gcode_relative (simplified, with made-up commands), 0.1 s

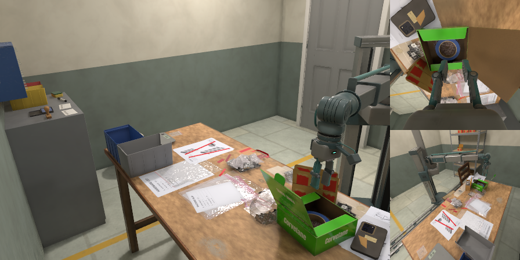R 807 -476 214, 4 -6 -100, 59 -81 7, 32. Base. Camera 1623 -673 713, -90 -21 -38, -20 98 -5

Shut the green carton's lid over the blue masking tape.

G91 G1 X15.4 Y-11.2 Z11.5 A-1.0 B-0.5 C0.0 S32.1
